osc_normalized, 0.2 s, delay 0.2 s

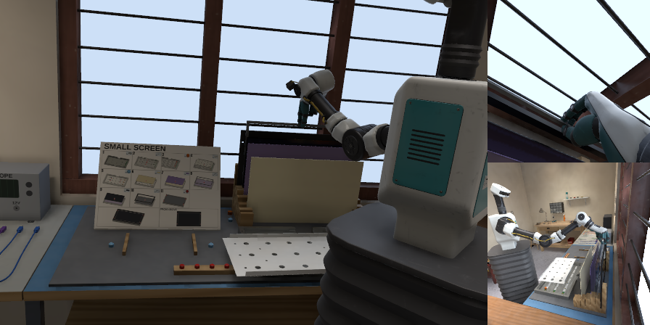R 649 -521 1193, 15 -14 -98, 71 -67 21, 0, tips 15 40 124, 24 53 126, 6 55 125, -11 43 56, -22 42 51. Base. Camera -247 823 1433, 64 -73 -25, -74 -67 8

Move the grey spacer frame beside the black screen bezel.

[0.001, 0.002, 0.008, 0.000, 0.000, 0.000, 0.91, -0.002, -0.044, 0.008, 0.004, 0.033, 0.004, 0.001, 0.032, 0.004, 0.000, 0.000, 0.000, 0.000, 0.000, 0.000, 0.000, 0.000, 0.000]
